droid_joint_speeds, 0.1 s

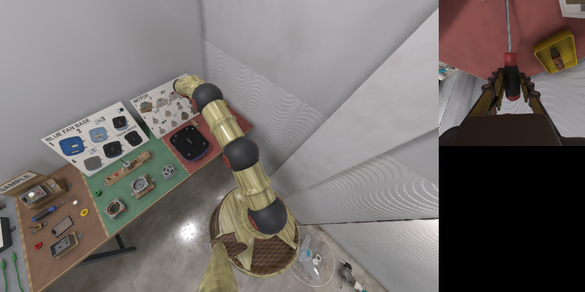R joints -11 56 10 57 -35 77 -51, 758 -11 921, -14 -60 -79, 97 -23 0, 32. Torso joints 230. Camera 45 172 1704, 47 -16 -87, -32 -95 0

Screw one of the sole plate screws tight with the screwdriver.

[-0.04, 0.05, -0.01, -0.05, 0.02, 0.04, 0.02, 1.00, 0.000]
